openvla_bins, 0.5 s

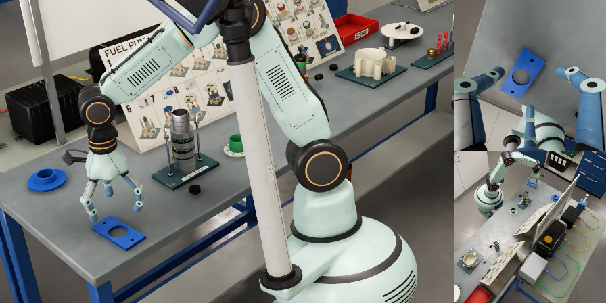R -257 120 1471, 5 86 51, 66 -41 63, 95, tips 0 -55 146, 48 28 146, -48 28 146. Base. Camera 910, -5 -86 -51

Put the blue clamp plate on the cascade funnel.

129 143 137 126 129 130 171 128 128 128 128 128 128 128 128 128 128 128 128
